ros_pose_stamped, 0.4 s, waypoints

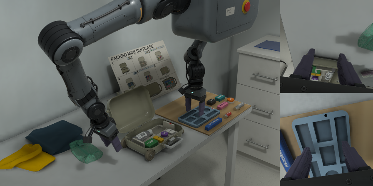R 222 -206 54, 0 0 -100, 100 3 0, 65. L 207 331 118, 1 -37 -93, 100 3 0, 49. Base. Camera -732 1076 877, 66 -63 -41, -70 -71 -4
right_pose: {position: {x: 0.2223, y: -0.2056, z: 0.0537}, orientation: {x: -0.697, y: -0.717, z: -0.001, w: 0.000}}
right_gripper: {position: 0.0652}
left_pose: {position: {x: 0.2073, y: 0.3305, z: 0.1176}, orientation: {x: 0.684, y: 0.705, z: -0.131, w: 0.137}}
left_gripper: {position: 0.0493}
base: {forward: 0.0000, left: 0.0000, turn_left: 0.000}

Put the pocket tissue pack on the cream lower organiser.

right_pose: {position: {x: 0.2225, y: -0.2058, z: 0.0538}, orientation: {x: -0.697, y: -0.717, z: -0.001, w: 0.000}}
left_pose: {position: {x: 0.2395, y: 0.3325, z: 0.1146}, orientation: {x: 0.688, y: 0.700, z: -0.133, w: 0.136}}
left_gripper: {position: 0.0523}
base: {forward: 0.0004, left: 0.0000, turn_left: -0.001}
